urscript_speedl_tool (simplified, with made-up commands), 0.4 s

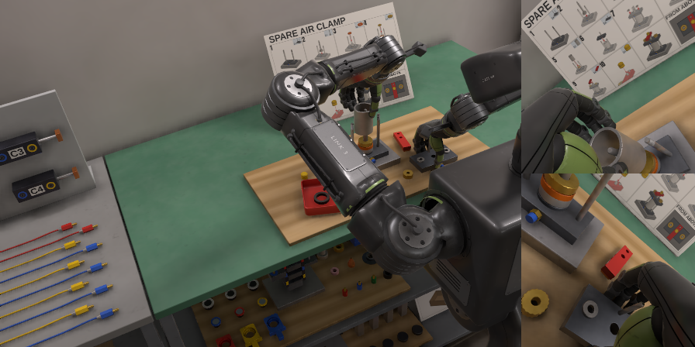R 335 881 1086, 1 100 1, -39 -1 92, 52, tips 16 13 124, 21 80 125, 4 80 125, -13 79 121, -28 74 109. L 177 730 1119, 1 100 0, 41 -1 -91, 39, tips 16 -23 124, 22 -75 125, 4 -78 125, -13 -70 122, -28 -72 109. Base. Camera 910, -8 63 77, 99 12 0

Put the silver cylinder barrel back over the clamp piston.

right: speedl(in_tool([0.000, 0.000, 0.000, 0.00, 0.00, 0.00]), a=5)
right: rq_move(157)
right: set_thumb([-0.003, -0.001, 0.001])
right: set_index([0.000, 0.000, 0.000])
right: set_middle([0.000, 0.000, 0.000])
right: set_ring([0.000, 0.000, 0.000])
right: set_little([0.000, 0.000, 0.000])
left: speedl(in_tool([0.001, 0.002, 0.042, 0.00, 0.00, 0.00]), a=5)
left: rq_move(193)
left: set_thumb([0.000, 0.000, 0.000])
left: set_index([0.000, 0.000, 0.000])
left: set_middle([0.000, 0.000, 0.000])
left: set_ring([0.001, 0.006, -0.001])
left: set_little([0.000, 0.000, 0.000])
set_base([0.000, 0.000, 0.000])
